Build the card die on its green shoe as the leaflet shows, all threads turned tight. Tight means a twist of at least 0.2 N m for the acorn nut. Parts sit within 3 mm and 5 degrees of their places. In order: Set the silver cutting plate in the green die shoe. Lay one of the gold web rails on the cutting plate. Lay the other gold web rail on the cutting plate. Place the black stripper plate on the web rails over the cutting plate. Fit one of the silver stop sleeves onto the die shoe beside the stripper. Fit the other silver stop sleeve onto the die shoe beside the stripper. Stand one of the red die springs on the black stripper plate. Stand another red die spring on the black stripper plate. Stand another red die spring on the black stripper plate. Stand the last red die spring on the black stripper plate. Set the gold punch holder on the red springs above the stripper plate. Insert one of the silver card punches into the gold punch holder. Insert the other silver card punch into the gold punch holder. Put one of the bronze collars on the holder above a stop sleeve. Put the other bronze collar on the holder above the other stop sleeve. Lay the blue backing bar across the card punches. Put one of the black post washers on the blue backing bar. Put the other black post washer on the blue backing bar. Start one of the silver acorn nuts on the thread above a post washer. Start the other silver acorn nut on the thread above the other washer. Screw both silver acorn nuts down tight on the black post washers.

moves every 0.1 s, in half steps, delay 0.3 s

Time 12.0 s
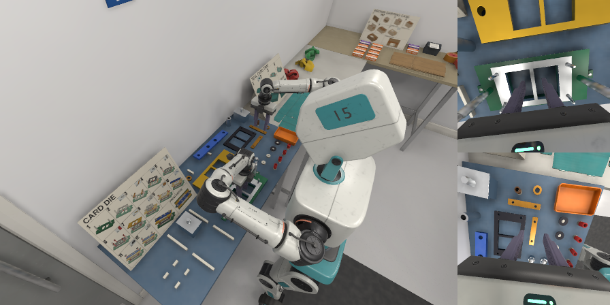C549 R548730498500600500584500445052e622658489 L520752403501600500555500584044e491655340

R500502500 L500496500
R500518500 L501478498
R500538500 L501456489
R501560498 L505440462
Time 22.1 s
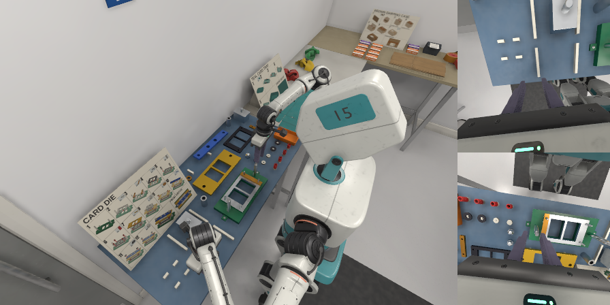C549 R539719430499600500446499416034e600638477 L484730312500600500551500586044e515677245

R517536611500502500500
R517536609e545554522
R517534609e536550518
R517534609
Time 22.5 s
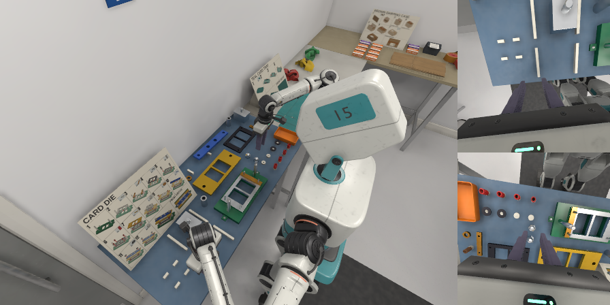C549 R544725458500600499445499417034e613646484 L484730312500600500551500586044e515677245

R517534609504502500500
R517534609e516536508
R517534611
R516536606
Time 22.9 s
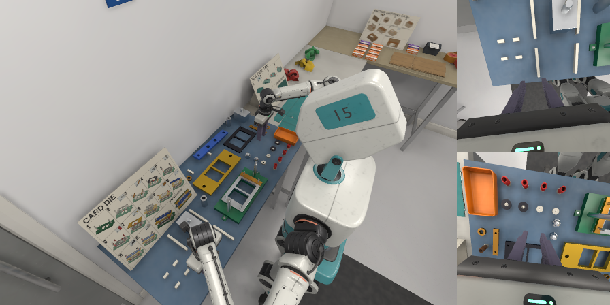C549 R547731479500600498444499417034e622657488 L484730312500600500551500586044e515677245

R515538597
R512538575
R506534547
R500524522
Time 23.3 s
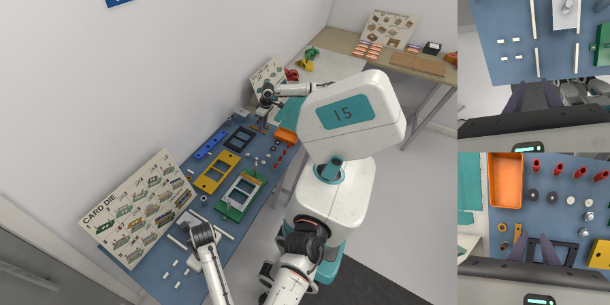C549 R552740506500600499444499417034e625664490 L484730312500600500551500586044e515677245

R499510506
R499502502
R498500499500502500500
hold
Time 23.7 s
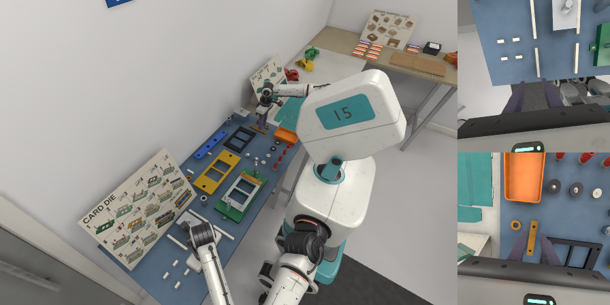C549 R554747517500600499444500417034e623667490 L484730312500600500551500586044e515677245

hold
hold
R502518501
R504538502500498500500
